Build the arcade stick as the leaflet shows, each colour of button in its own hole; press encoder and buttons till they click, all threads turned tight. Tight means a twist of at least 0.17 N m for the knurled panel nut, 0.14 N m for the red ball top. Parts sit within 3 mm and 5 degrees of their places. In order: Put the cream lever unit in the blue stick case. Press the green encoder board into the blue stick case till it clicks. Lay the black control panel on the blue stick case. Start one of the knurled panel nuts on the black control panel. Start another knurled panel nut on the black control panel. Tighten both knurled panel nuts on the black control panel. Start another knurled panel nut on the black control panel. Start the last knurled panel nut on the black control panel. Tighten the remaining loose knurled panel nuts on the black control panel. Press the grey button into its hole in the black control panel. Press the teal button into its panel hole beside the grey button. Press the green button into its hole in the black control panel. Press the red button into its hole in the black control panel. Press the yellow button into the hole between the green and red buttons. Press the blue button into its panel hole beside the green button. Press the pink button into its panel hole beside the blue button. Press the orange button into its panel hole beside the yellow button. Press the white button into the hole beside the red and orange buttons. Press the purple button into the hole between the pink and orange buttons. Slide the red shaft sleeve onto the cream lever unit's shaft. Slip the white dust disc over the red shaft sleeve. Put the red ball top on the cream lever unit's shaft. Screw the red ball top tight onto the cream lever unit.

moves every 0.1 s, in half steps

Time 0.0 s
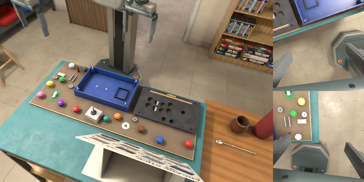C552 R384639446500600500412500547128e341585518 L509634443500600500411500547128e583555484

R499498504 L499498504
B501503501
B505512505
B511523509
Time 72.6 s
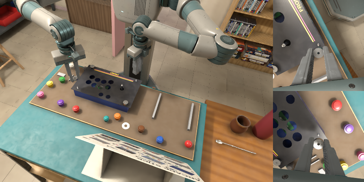C552 R435673401500600500413500450022e376609463 L511673421500600501562499579023e594612401

R500522502 L501522502
R501542502500498500500 L501542502
R502556500 L500558502
R501560502 L500560500
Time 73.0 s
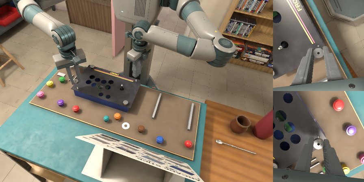C552 R435679401500600500414500450022e377612462 L511678420500600501562499579023e594616401

R500554502 L501556502
R500542502 L501542502498500501500
R500532502 L501532502
R500522502 L501524502
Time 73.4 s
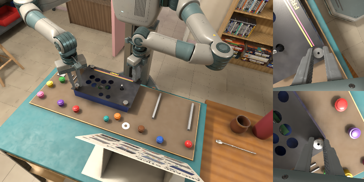C552 R435687401500600500414500450022e377617463 L512687420500600500561500579023e594621402

R500518502500508500500 L500518502500508500500
R501512502500546500500 L500512502500546500500
R500506502500590500500 L499504504500590500500e494492499
R500502502500624500500 L499502504500624500500
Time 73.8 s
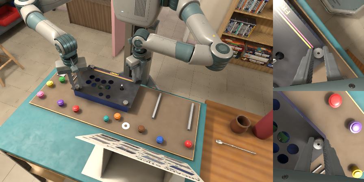C552 R435689401500600500403500475022e377618463 L512689420500600500581500559023e594622402

R500502502500642500500 L499502504500642500500
R500502502500648500500 L499502504500648500500
R500502502500650500500e502508499 L499502504500650500500e497486497
R501502502500650500500 L499502504500650500500
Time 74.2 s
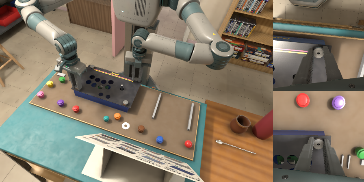C552 R435689401500600500414500552022e377620463 L512689420500600500599500484023e594620402

R501502502500650500500 L499502504500652500500
R501502502500650500500 L499502504502652500500
R501502502500650500500 L499502504502652500500e494486499
R501502502500650500500 L499502504502650500500
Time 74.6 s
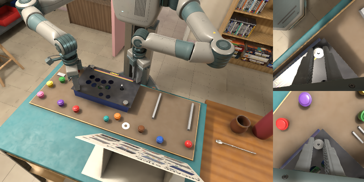C552 R435689401500600500469500595022e377621463 L512689420501600500563500423023e594618401

R501502502500650500500 L499502504500650500500
R501502502500650500500 L499502504500652500500
R501502502500650500500 L499502504500652500500e494486499
R501502502500650500500 L499502504500652500500
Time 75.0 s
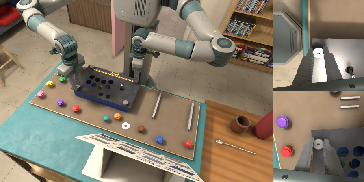C552 R435689401500600500557500582022e377623463 L512689420500600499476499403023e594616401

R501502502500650500500 L499502504500650500500
R502502500500650500500 L499502504500650500500
R502502500500650500500 L499502504500652500500
R500502500500650500500 L499502504500652500500e496486499
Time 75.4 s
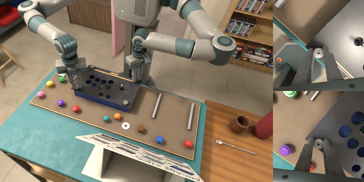C552 R435689401500600500597500525022e378626463 L512689420500600499418499442023e594614401

R500502500500650500500 L499502504500652500500
R500502500500650500500 L499502504500650500500
R500502500500650500500 L499502504500650500500
R500502500500650500500 L499502504500652500500e496488499
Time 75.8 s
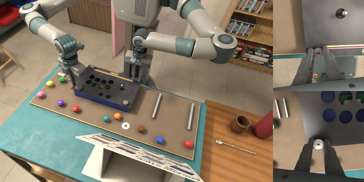C552 R435689401500600500579500438022e378629463 L512689420499600499405500530023e594611401

R500502502500650500500e507516497 L499502504500652500500
R500502502500652500500 L499502504500652500500
R500502502500652500500 L499502504500650500500
R500502502500650500500 L499502504500650500500
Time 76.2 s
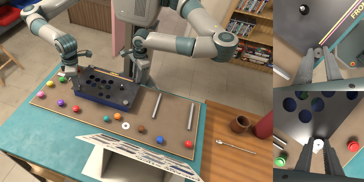C552 R435689401500600500508500400022e379631464 L512689420499600500457500590023e594609401

R500502502500642500500 L499502504500644500500e497492497
R500502502500604500500 L499502504500606500500
R500502502500562500500 L499502504500562500500
hold
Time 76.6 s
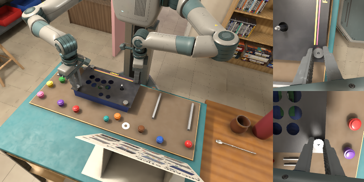C552 R435689401500600500456500410022e379633464 L512689420499600500511500599023e593608401

hold
hold
hold
R500502502500454500510 L499502504500454500510
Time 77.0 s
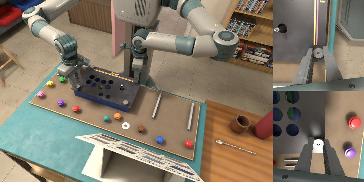C552 R435689401500600500454500411022e379634464 L512689420499600500512500599023e593608401

R500502502500408500509 L499502504500408500509
R500502502500370500500 L500500502500368500500e502512500
R500498502500356500500 L500498502500354500500
R499496504500350500500 L500498502500350500500
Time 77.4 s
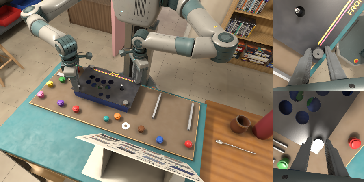C552 R435690401500600500509500400031e379632464 L512689420499600500457500590032e593609401

R499496504500350500500 L500498502500348500500e500512500
R500498502500348500500 L501498502500348500500
R500500502500348500500 L502498500500348500500
R500500502500348500500 L501498502500348500500e500510500
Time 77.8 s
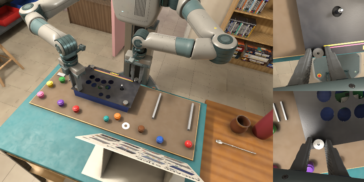C552 R435690401500600501585501448031e378629463 L512689420500600500402500519032e594611401

R501498502500350500500 L500498502500348500500
R501498502500350500500 L500498502500348500500
R500496502500350498500 L500498502500346500500
R500498502500348498500 L501498502500346500500e498516501
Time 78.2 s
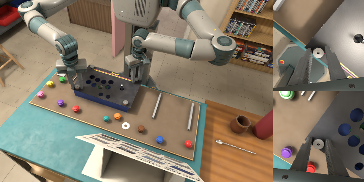C552 R435690401499600500598500517031e378626463 L512689420500600500414500448032e593613401

R500498502500348498500 L500498502500346500500
R501498502500348500500 L501498502500348500500
R500498502500348500500 L501500502500348500500e498514501
R500498502500348500500 L500498502500348500500
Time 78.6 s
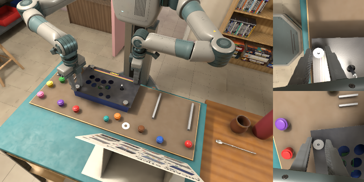C552 R435690401500600500544500590031e378624463 L512689420501600500492500400032e594616401

R500498502500350500500 L500498502500348500500
R500498502500350500500 L499498504500348500500e498514501
R501500502500350500500 L501498502500348500500
R501498502500348500500 L500498502498348500500
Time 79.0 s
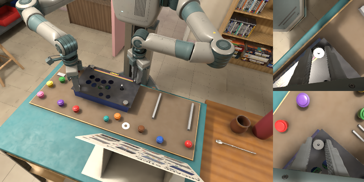C552 R435690401500600500464500593031e377622463 L512689420500600501568500427032e594618401

R501498502500348500500 L500498502500348500500e500512502
R500498502500348500500 L499500504500348500500
R500498502500348500500 L500498502500348500500
R500498502500348500500 L501498502500346500500
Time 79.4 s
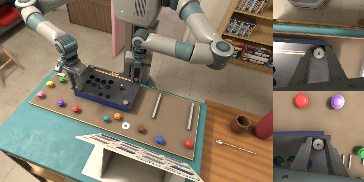C552 R435690401500600500407500536031e377620463 L512689420500600501600500502032e594620402

R501498502500348500500 L501498502500346498500e500514502
R501498502500350500500 L500498502500348498500
R500498502500364500493 L500498502500364500493
R500498502500442500500 L500500502500440500500
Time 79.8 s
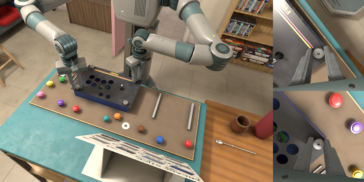C552 R435690401500600500409500459024e377619463 L512689420499600501569500572025e595622402

R500498502500530500491 L500500502498530500490e499494498
R500498502500602500500 L501498502500602500500
R500498502500636500500e505502495 L500500502500636500500
R500498502500648500500 L500500502500648500500
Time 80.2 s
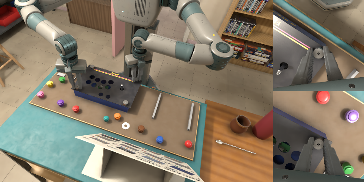C552 R435690401500600500400500507022e377619463 L512689420500600501595500532024e594621402

R500498502500652500492 L500500502500652500490
R500498502500652500500 L500500502500652500500e495486497
R500498502500654500500 L500500502500652500500
R500498502500654500500 L500500502500652500500
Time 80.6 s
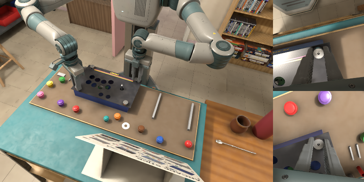C552 R435690401500600500438500578022e377620463 L512689420501600501588500452023e594619401

R500498502500654500500 L500500502500654500500e497486497
R500498502500652500500 L498500501500654500500
R500498502500652500500 L498500501500654502500
R500498502500652500500 L498500501500652502500e498488500
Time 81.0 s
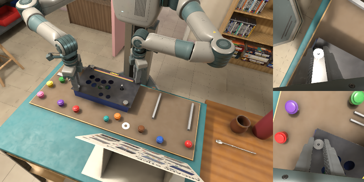C552 R435690401500600500517500599022e377622463 L512689420501600500522500403023e593617401

R500498502500652500500 L498500501500652502500
R500498502500652500500 L497500503500652500500
R500498502500654500500 L497500503500652500500e500486498
R500498502500654500500 L497500503500654500500
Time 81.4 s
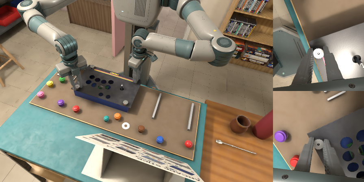C552 R435690401500600500584500554022e378624463 L512689420501600499443500418023e593615401

R500498502500654500500 L497500503502654500500
R500498502500652500500 L497500503502654500500
R500498502500652500500 L497500503502652500500e496488499
R500498502500652500500 L497500503500652500500
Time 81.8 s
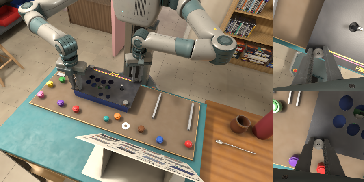C552 R435690401500600500596500473022e378627463 L512689420500600500401500488023e593613401

R500498502500654500500 L499500504500652500500
R500498502500654500500 L499500504500654500500e502488499
R500500502500652500500e507512497 L499500504500654500500
R500500502500652500500 L499500504500654500500
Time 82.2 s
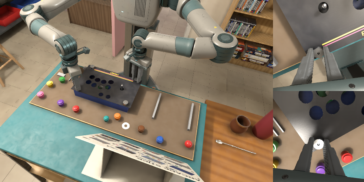C552 R435690401500600500545500410022e378630464 L512689420500600499424500566023e593610401

R500500502500652500500 L499500504500652500500
R500500502500654500500 L499500504502652500500
R500500502500646500500 L499500504502644500500e500490498
R500500502500606500500 L499500504502606500500
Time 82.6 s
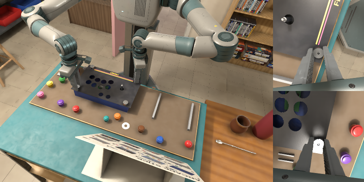C552 R435690401500600500465500406022e379633464 L512689420500600500496500600023e593609401

R500500502500562500500 L499500504500562500500
hold
hold
hold
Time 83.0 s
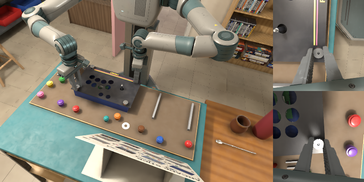C552 R435690401500600500449500414022e379634464 L512689420500600500514500599023e593607401

hold
R500498502500452500510 L499500504500452500510
R500498502500406500509 L499500504500406500509
R500498502500368500500 L500500502500368500500e502512500
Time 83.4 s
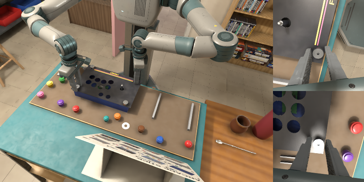C552 R435690401500600500475500403031e379633464 L511689420500600500486500599032e593608401

R501498502500354500500 L500498500500354500500
R501498502500350500500 L500498502500350500500
R501498502500348500500 L500498502500348500500
R500498502500348500500 L501498502500348500500e504514501
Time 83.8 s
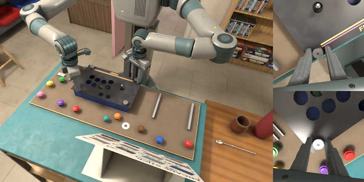C552 R435690401500600501545500410031e379630464 L511689420500600500425500566032e593610401

R500498502500348500500 L501498502500346500500
R500496502498348500500 L501498502500346500500
R501496502498348500500 L500498502500346500500e500510500
R500498502500346500500 L500498502500348500500
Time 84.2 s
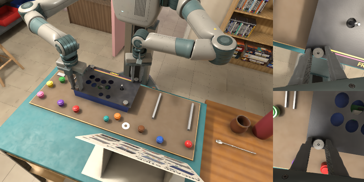C552 R435690401500600500599500483031e378627463 L512689420500600500403500477032e593613401

R500498502500346500500 L500498502498348500500
R500498502500348500500 L501498502500348500500
R501498502500348500500 L501498502500348500500e498514501
R501498502500348500500 L501500502500348500500
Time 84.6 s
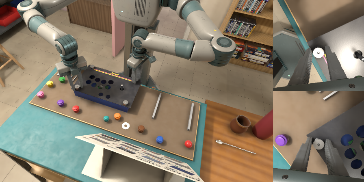C552 R435690401500600500578500562031e378625463 L512689420500600500452500413032e594615401

R501498502500346500500 L500500502500348500500
R500496502500346500500 L500498502500346500500
R500496502500348500500 L500498502500346500500e500514502
R500498502500348500500 L501498502500346500500
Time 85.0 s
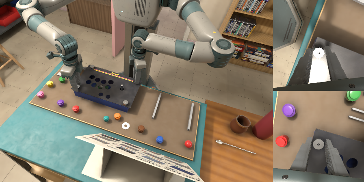C552 R435690401500600500506500600031e377622463 L512689420500600501533500406032e594617401

R500498502502348500500 L501498502498348500500
R500498502500348500500 L500498502498348500500e498516501
R501498502500348500500 L500498502500348500500
R501498502500346500500 L500500502500348500500e500514502
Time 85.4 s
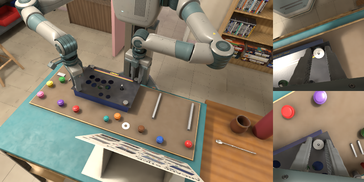C552 R435690401500600500430500572031e377621463 L512689420500600500592500461032e594619402

R501498502500346500500 L500500502500348500500
R500498502500346500500 L500498502500348498500
R500498502500348500500 L500498502500348500500e500514502
R500498502500348500500 L500498502500346500500
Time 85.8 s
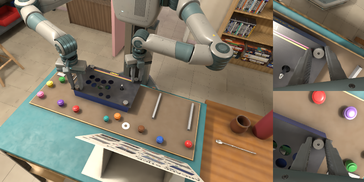C552 R435690401500600500400500506031e377619463 L512689420500600501595500532032e594622402

R500498502500364500493 L500498502500362500493
R501496502500440500500 L501498502500440500500
R501498502500530502491 L500498502500530500491e494494499
R500498502500602502500 L500500502500602500500
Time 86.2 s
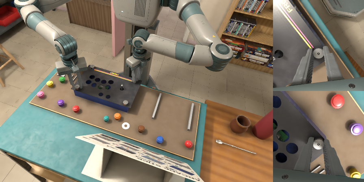C552 R435690401500600500405500469023e377618463 L512689420500600501576500565024e595623402

R500498502500636500500 L500500502500636500500
R500498502500648500500e502506499 L500500502500648500500e495484497
R500498502500652500500 L500500502500652500500
R500498502500652500500 L500500502500652500500
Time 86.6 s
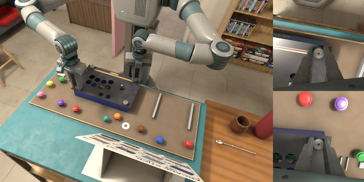C552 R435690401500600500411500546022e377619463 L512689420500600501600500491024e594620402

R500498502500652500500 L500500502500652500500
R500498502500652500500 L500500502500652500500e495482497
R500498502500652500500 L500500502500654500500
R500498502500654500500 L500500502500654500500
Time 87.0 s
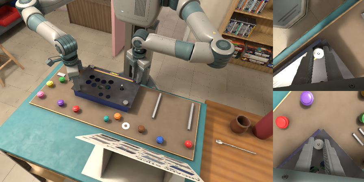C552 R435690401500600500465500594022e377621463 L512689420501600500568500427024e594618401

R500498502500654500500 L498500501500654500500
R500498502500654500500 L498500501500652500500e499490498
R500498502500652500500 L498500501500652500500
R500498502500652500500 L497500503500652502500e502482499
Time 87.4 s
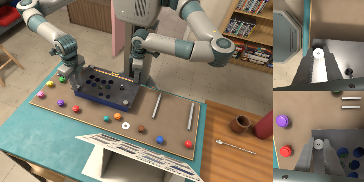C552 R435690401500600500546500589022e377623463 L512689420501600500491500400024e593616401

R500498502500652500500 L497500503500652502500
R500498502500654500500 L497500503502654500500
R500498502500654500500 L499500504500654500490
R500498502500654500500 L500500502500652500500
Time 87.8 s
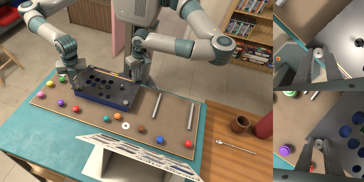C552 R435690401500600500599500515022e378626463 L512689420500600499414500449023e593613401

R500498502500652500500e504510499 L500500502500652500500e500488500
R500498502500652500500 L500500502500652500500
R500498502500652500500 L500500502500654500500
R500498502500652500500 L500500502500654500500e498488500
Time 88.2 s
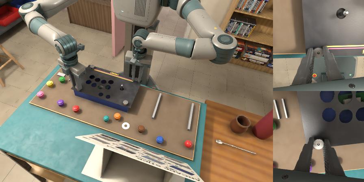C552 R435690401500600500577500437022e378628464 L512689420500600500404500529023e594612401

R500498502500652500500 L498500501500652500500
R500498502500654500500 L498500501500652500500
R500498502500654500500 L498500501500652500500e495486497
R500498502500654500500 L498500501500654500500
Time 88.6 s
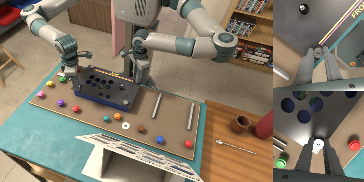C552 R435690401500600500504500400022e379631464 L512689420500600500457500590023e594610401

R500500502500644500500 L497500503500646500500
R500498502500606500500 L497500503500606500500
L497500503500562500500
R500498502500526500500
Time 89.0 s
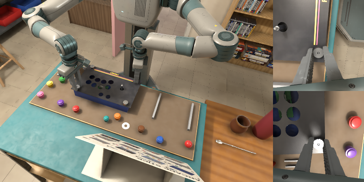C552 R435690401500600500453500412022e379634464 L512690420500600500510500600023e593608401

hold
hold
hold
R500498502500454500510 L497500503500452502510
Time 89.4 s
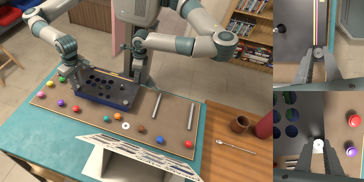C552 R435690401500600500450500414022e379634464 L512690420500600500514500599025e593608401

R500498502500406500509 L497500503500406502509e498504500
R500498502500368500500 L500500502500368500500
R501498502500354500500 L501498502500354500500
R501498502500350500500 L501498502500348500500
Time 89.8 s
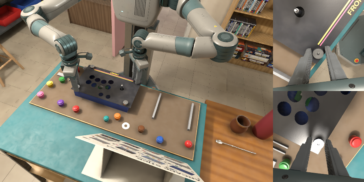C552 R435690401500600500505500400031e379632464 L511690420499600500457500590032e593609401

R501498502500348500500 L501498502500348500500
R500498502500348500500 L500498502500348500500e500514500
R499498504500348500500 L500498502500348500500
R500498502500348500500 L500498502500346500500
